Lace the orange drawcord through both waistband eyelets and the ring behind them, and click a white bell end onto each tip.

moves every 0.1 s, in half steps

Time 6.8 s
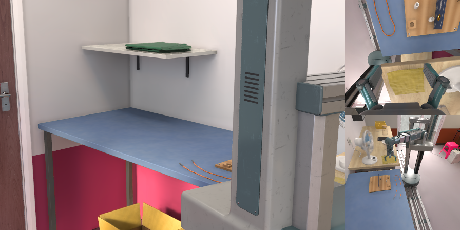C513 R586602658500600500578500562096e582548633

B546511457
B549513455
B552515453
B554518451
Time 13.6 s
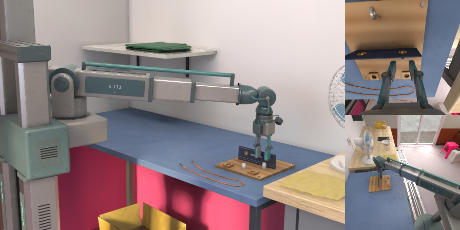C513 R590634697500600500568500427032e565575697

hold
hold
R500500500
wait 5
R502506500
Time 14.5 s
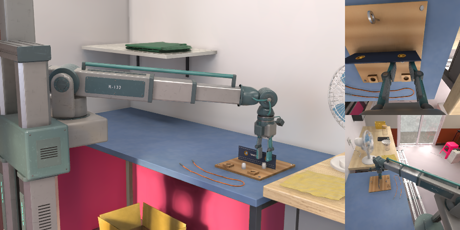C513 R591635697500600500568500427032e566576697

R502512502500498500500
R502522502
R502530502
R502530502
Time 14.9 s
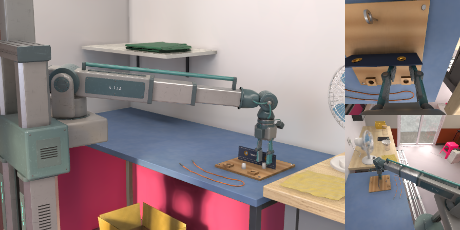C513 R591638697500600500569500427032e566579697

R502524500
hold
R500506500
hold
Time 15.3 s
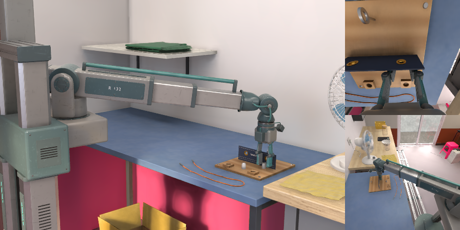C513 R592641697500600500569500427032e567581697

R500500500500500500478
R500500500
hold
hold
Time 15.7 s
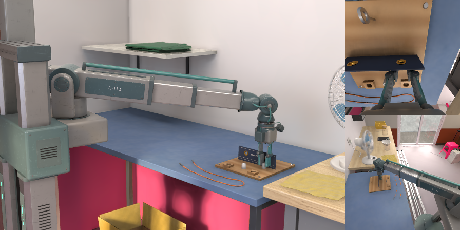C513 R592641697500600500569500427019e567582697

hold
hold
hold
R500500500500500500493
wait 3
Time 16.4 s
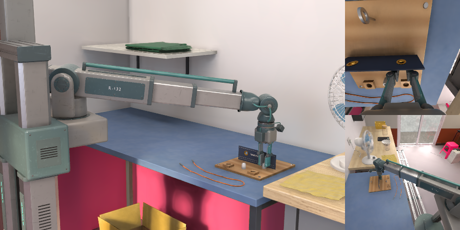C513 R592641697500600500569500427015e567582697

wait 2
R498490500
R497480496
R490472490
R484470481
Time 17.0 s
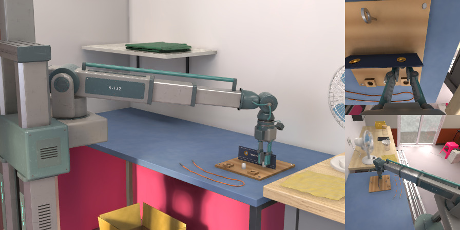C513 R591639697500600500569500427015e566579697

R471478467
R460488455
R450496443
R446500435
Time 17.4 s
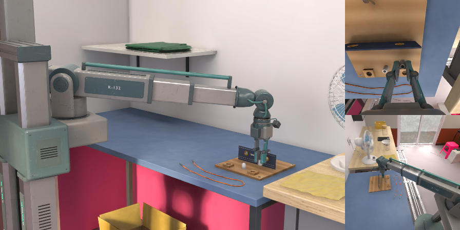C513 R585636690500600500569500427015e560577691

R452504444
R465508458
R479516478
R492524489
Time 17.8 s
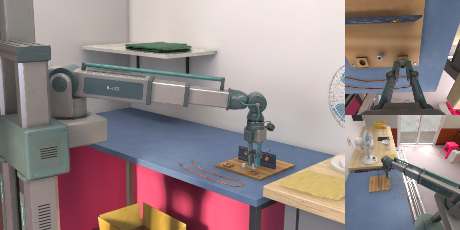C513 R579637683500600500569500427015e554578684

R497526496
R500522498
hold
R500506500
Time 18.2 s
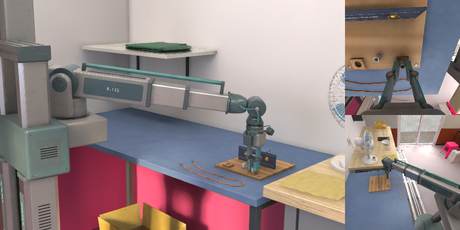C513 R578641682500600500569500427015e554581684

hold
hold
R500500500500500500514
hold
hold
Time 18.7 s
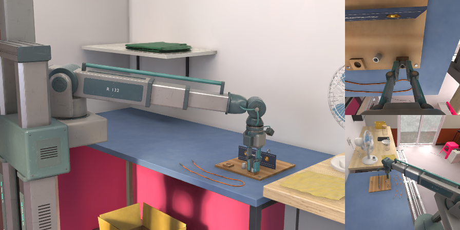C513 R578641682500600500569500427020e554581684

hold
hold
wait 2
R500490500
R500480500
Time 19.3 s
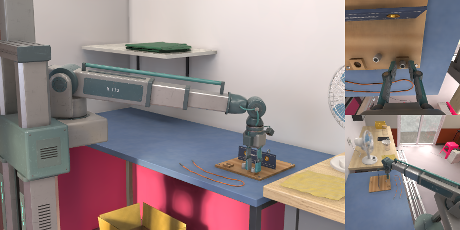C513 R578641682500600500569500427030e553581684

R499468504
R496462511500500500503
R489470525
R482484540
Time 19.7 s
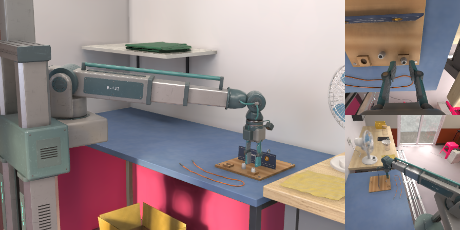C513 R578635683500600500569500427033e553576685

R473496557
R471502567
R473504560
R480504545
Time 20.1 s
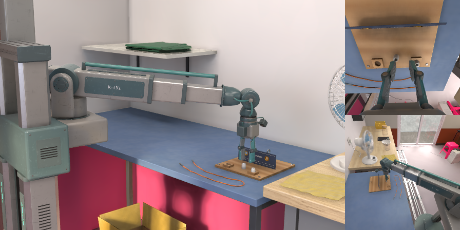C513 R574635692500600500569500427033e548576694

R489502525
hold
hold
hold
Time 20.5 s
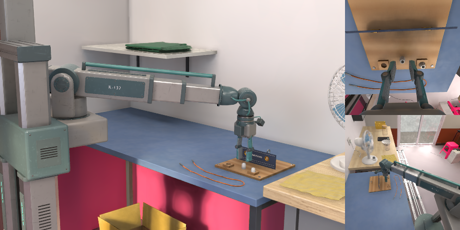C513 R572635696500600500569500427033e547576697

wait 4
R500506500
R500512500
R500524500500502500500
R500530500
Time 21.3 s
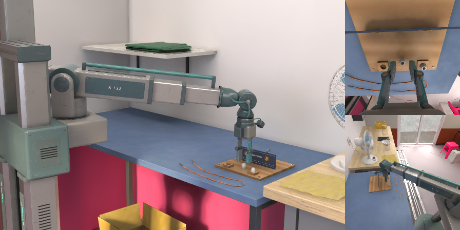C513 R572638696500600500568500427033e547577697

R500530500
R500522500
R500514500
hold
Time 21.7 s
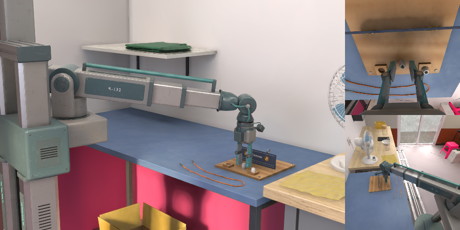C513 R572641696500600500568500427033e547581697

hold
R500500500500500500478
hold
hold
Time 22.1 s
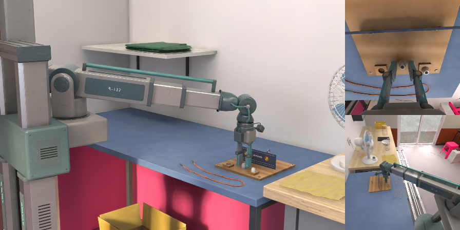C513 R572641696500600500568500427023e547581697

hold
hold
hold
R500500500500500500493
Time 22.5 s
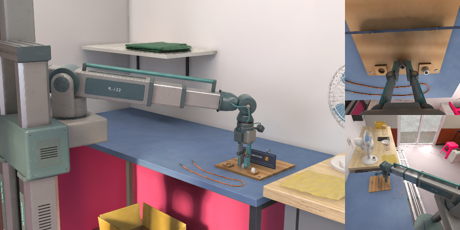C513 R572641696500600500568500427016e547581697

R500500500500500500493
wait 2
R500492500
R498482500
R493472504
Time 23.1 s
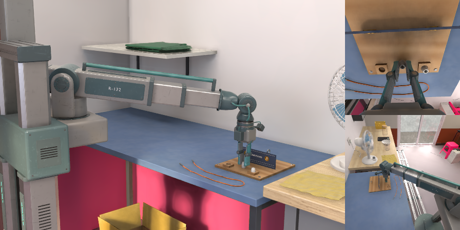C513 R572640696500600500568500427015e547580697

R484470509
R471478516
R458486523
R444494528
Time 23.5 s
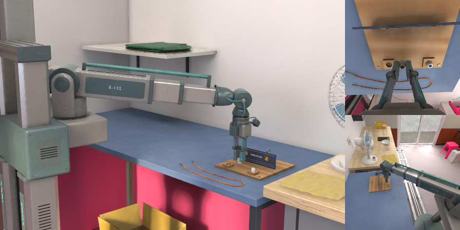C513 R567636699500600500568500427015e543577698

R439498531
R448504527
R463510520
R480518510
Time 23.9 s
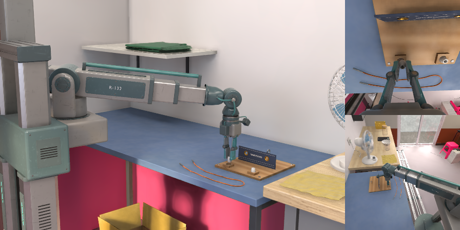C513 R558637703500600500568500427015e534577702

R491524504
R498524502
R500522502
R500514500
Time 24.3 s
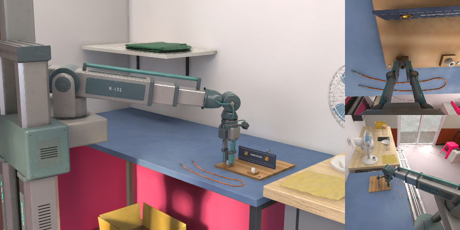C513 R558641704500600500568500427015e533580703

hold
hold
hold
R500500500500500500514
hold
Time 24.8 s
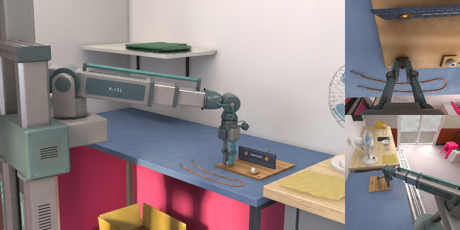C513 R558641704500600500568500427016e533581703

hold
hold
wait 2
R500494500
R500484500
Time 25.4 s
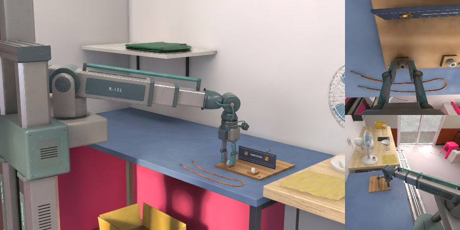C513 R558641704500600500568500427030e533581703

R498472500500504500500
R494464501500512500500
R487466505500522500500
R481478508500534500500
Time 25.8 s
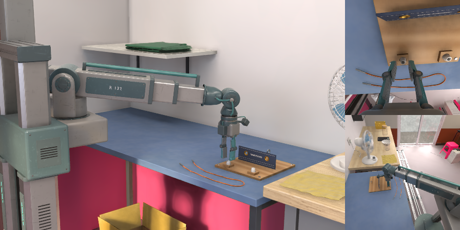C513 R557636704500600500564500423030e532576703

R478490511500544500500
R476498511500548500500
R474502511500550500500
R474504511500550500500
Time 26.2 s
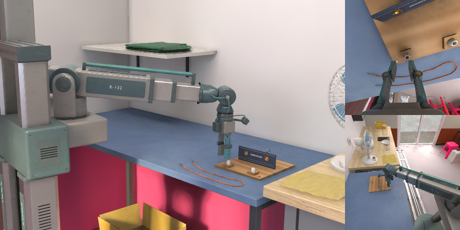C513 R554635706500600500545500411030e528575704

R474504511500550500500
R474504511500550500500
R474504511500550500500
R474504511500550500500
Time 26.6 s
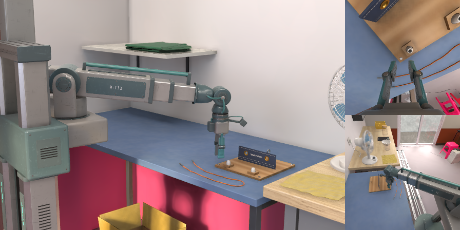C513 R549636708500600500514500401030e524576706

R476504511500550500500
R476504511500550500500
R474504511502550500500
R474504511502548500500
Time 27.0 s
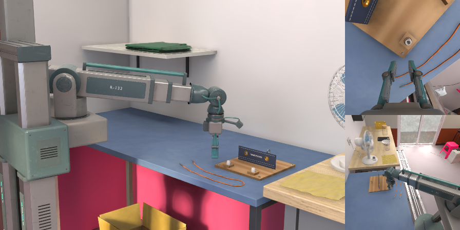C513 R545636710500600500485500401030e520576707

R474502511500548500500
R474502511500550502500
R473504509500550502500
R473504509500550500500
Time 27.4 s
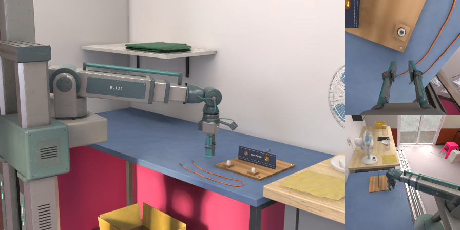C513 R540637711500600500458500409030e515577709

R474504511500550500500
R474504511500550500500
R474504511500550500500
R474504511500550500500
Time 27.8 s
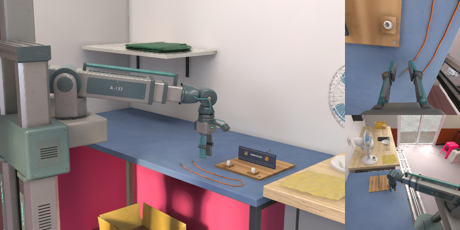C513 R536637713500600500434500425030e511577710

R474502511500550500500
R476502511500550500500
R476502511500550500500
R476504511500550500500
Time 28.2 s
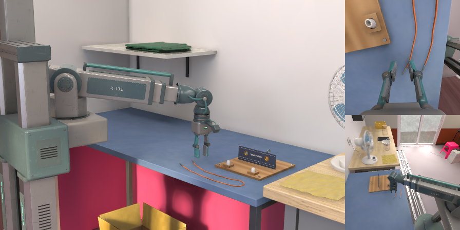C513 R532638715500600500415500447030e507577712

R474504511500548500500
R474504511500548500500
R476504511500546500500
R479504508500540500500
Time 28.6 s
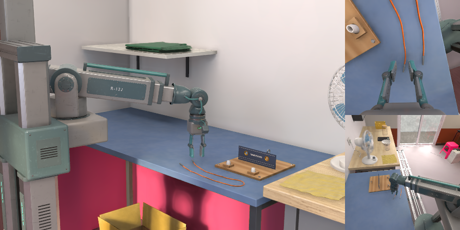C513 R527638717500600500404500473030e503578713

R485502505500530500500
hold
hold
hold
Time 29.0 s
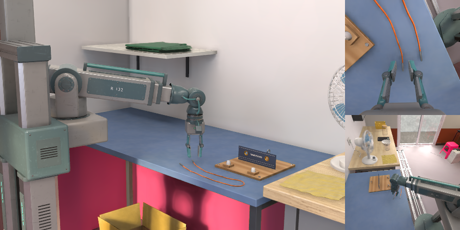C513 R525639718500600500401500486030e501578714

hold
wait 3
R501508496502496500488
R502518491502490500500
R503532487500484500500
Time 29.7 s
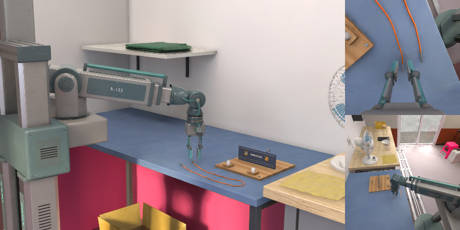C513 R525640717500600500402500483018e501579713

R505538485500482500500
R504538489
R503530493
R500518498
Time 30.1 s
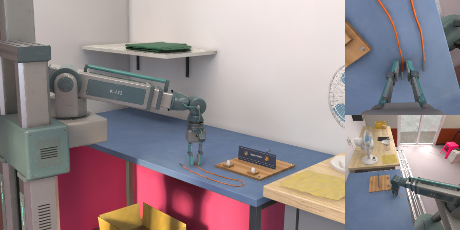C513 R526646715500600500403500476018e502584711

hold
hold
R500502500500500500482
hold
hold
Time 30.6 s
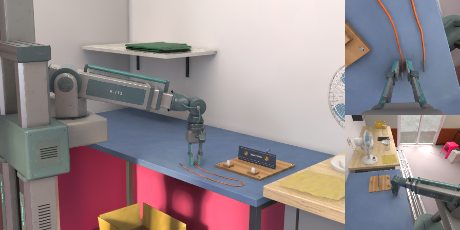C513 R526647715500600500403500476015e502584711

hold
hold
hold
hold
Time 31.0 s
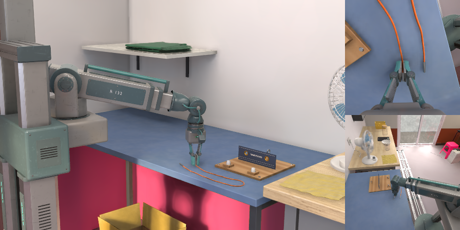C513 R526647715500600500403500476003e502584711

hold
R504492497500504500500
R511480496500508500500
R522460489500518500500
R534442485500528500500
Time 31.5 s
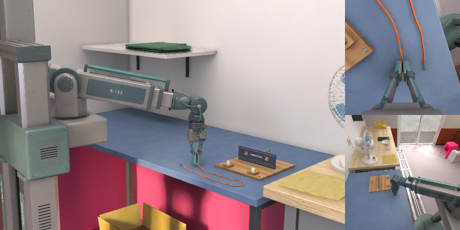C513 R528644714500600500402500480003e503582711

R547430478500536500500
R560432474500542500500
R573446469500544500500
R582462463500544500500
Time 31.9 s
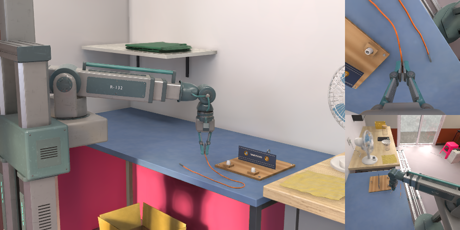C513 R535634711500600501400500499003e512574708

R596480458498546500500
R605492454498546500500
R612498451500548500500
R614500448500548500500
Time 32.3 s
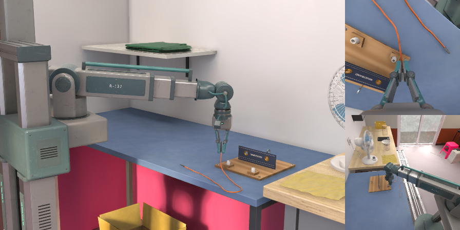C513 R551631704500600500403500525003e528572702

R614500448500550500500
R612500451500548500500
R603500455500544500500
R590502459500540498500
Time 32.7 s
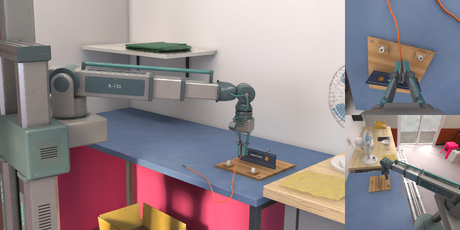C513 R572630695499600501416499554003e547572695

R571512467498536498500
R556522474498532498500
R536530485500526500500
R519530492500520500500
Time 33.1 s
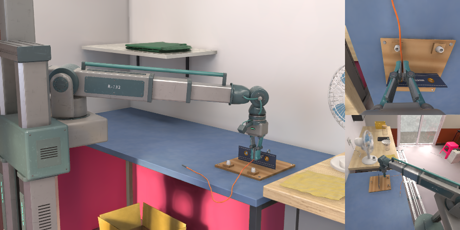C513 R582633690500600500428500569003e557575691

R506520499
hold
hold
R500502500
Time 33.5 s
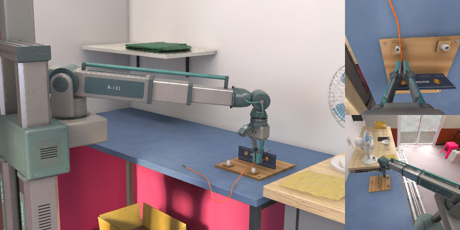C513 R583636690500600500431500573003e558577691

hold
hold
hold
hold
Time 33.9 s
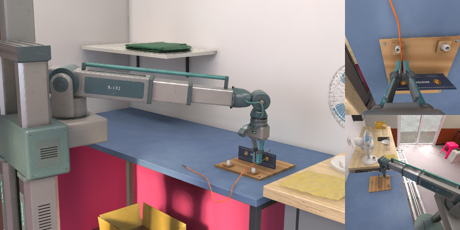C513 R583636690500600500431500573003e558577691

hold
hold
R505498505
R508496509
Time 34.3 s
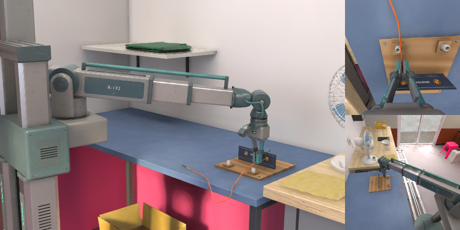C513 R583636690500600500431500573003e558577691

R515496515
R518498519
R525500523
R528502525
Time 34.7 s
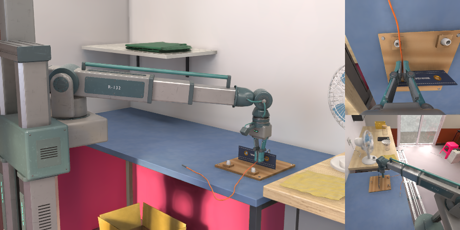C513 R586636693500600500431500573003e561577693

R530502527
R528504525
R525506522
R518508517
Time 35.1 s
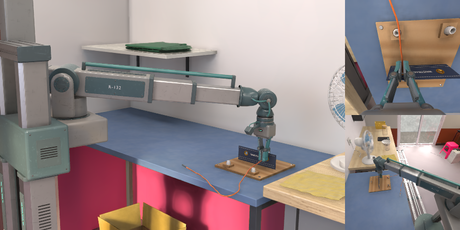C513 R591636697500600500431500573003e566577697

R510506510
hold
R502500502
hold
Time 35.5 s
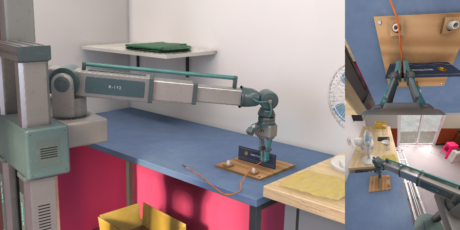C513 R592637698500600500431500573003e567578698

hold
hold
hold
hold
